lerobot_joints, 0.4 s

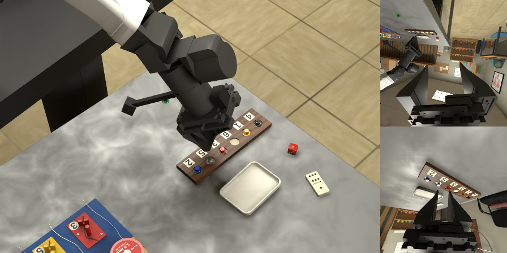R joints 25 37 87 25 90 0, 514 -88 47, 46 22 -86, -42 91 0, 24. L joints 18 -59 161 12 87 12, 295 206 169, 86 -33 -39, 26 94 -22, 75. Camera 956 -634 952, -42 47 -78, 76 65 -1
{"right_j1.pos": 25.0, "right_j2.pos": 37.3, "right_j3.pos": 87.4, "right_j4.pos": 24.9, "right_j5.pos": 89.8, "right_j6.pos": 0.0, "right_grip.pos": 32, "left_j1.pos": 17.7, "left_j2.pos": -59.3, "left_j3.pos": 160.8, "left_j4.pos": 11.6, "left_j5.pos": 87.0, "left_j6.pos": 12.3, "left_grip.pos": 100}

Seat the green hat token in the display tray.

{"right_j1.pos": 34.0, "right_j2.pos": 33.7, "right_j3.pos": 91.4, "right_j4.pos": 24.1, "right_j5.pos": 90.1, "right_j6.pos": 0.2, "right_grip.pos": 32, "left_j1.pos": 17.7, "left_j2.pos": -59.3, "left_j3.pos": 160.8, "left_j4.pos": 11.6, "left_j5.pos": 87.0, "left_j6.pos": 12.3, "left_grip.pos": 100}
